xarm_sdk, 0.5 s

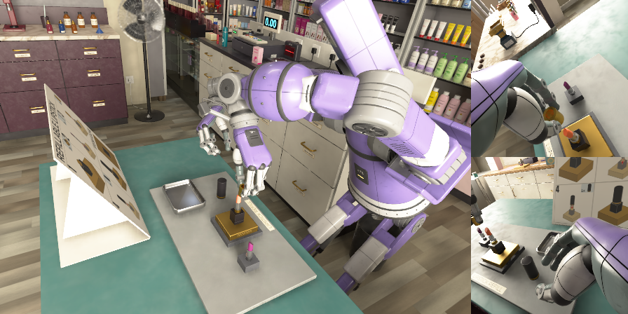R 438 -202 115, -15 69 -71, 98 21 0, 27, tips 15 25 124, 24 67 125, 7 68 125, -10 40 66. L 494 29 150, 3 -2 -100, 2 -100 2, 11, tips 16 -33 124, 25 -61 125, 5 -57 124, -10 -43 56. Base. Camera 802 490 566, -44 -73 -52, -88 47 8
right.set_servo_cartesian([437.8, -201.8, 114.9, -179.8, -45.0, 101.8])
right.set_gripper_position(239)
right.move_thumb(15.2, 25.3, 123.8)
right.move_index(23.5, 67.0, 125.2)
right.move_middle(6.7, 67.7, 125.0)
right.move_ring(-10.0, 40.2, 65.8)
left.set_servo_cartesian([493.9, 28.7, 149.5, 179.0, -1.8, 1.1])
left.set_gripper_position(98)
left.move_thumb(15.6, -33.2, 123.5)
left.move_index(24.6, -61.3, 125.1)
left.move_middle(5.1, -57.2, 124.2)
left.move_ring(-10.0, -42.9, 55.6)
base.move(0.0, 0.0, 0.0)

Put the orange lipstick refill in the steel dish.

right.set_servo_cartesian([476.8, -156.5, 127.9, -179.7, -45.1, 98.8])
right.set_gripper_position(244)
right.move_thumb(15.4, 26.0, 124.0)
right.move_index(23.5, 67.7, 125.7)
right.move_middle(6.7, 68.7, 125.0)
left.set_servo_cartesian([481.3, 116.7, 159.2, 177.1, -14.5, -45.1])
left.set_gripper_position(0)
left.move_thumb(17.6, -56.3, 114.5)
left.move_index(21.7, -46.8, 119.2)
left.move_middle(5.2, -46.3, 118.2)
left.move_ring(-10.0, -42.4, 56.1)
